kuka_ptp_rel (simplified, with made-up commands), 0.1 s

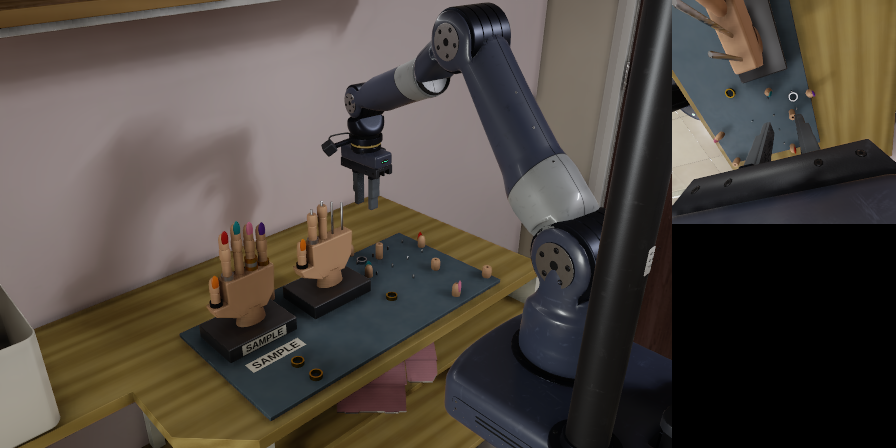R joints 9 50 64 0 66 -100, 609 -88 176, 0 0 -100, 100 1 0, 32. Torso joints 550. Base. Camera -308 746 745, 69 -56 -45, -64 -77 -3

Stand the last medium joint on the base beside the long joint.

PTP_REL {A1 1.11, A2 2.16, A3 -0.42, A4 0.00, A5 -1.74, A6 -1.11}
